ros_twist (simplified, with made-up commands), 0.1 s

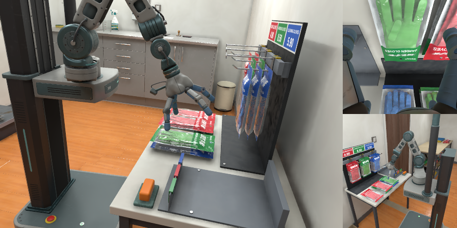R 531 -134 145, 50 -6 -87, 68 64 35, 160, tips 0 -111 145, 111 0 145, 0 111 146, -111 0 145. Base. Camera 525 -979 489, -8 92 -38, 99 11 7

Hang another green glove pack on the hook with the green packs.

twist: {linear: {x: -0.071, y: 0.017, z: -0.086}, angular: {x: 0.10, y: 0.70, z: -0.02}}
gripper: {position: 0.160}
thumb: {thumb_x: 0.000, thumb_y: 0.000, thumb_z: 0.000}
index: {index_x: 0.000, index_y: 0.000, index_z: 0.000}
middle: {middle_x: 0.000, middle_y: 0.000, middle_z: 0.000}
ring: {ring_x: 0.000, ring_y: 0.000, ring_z: 0.000}
cmd_vel: {linear: {x: 0.000, y: 0.000}, angular: {z: 0.00}}
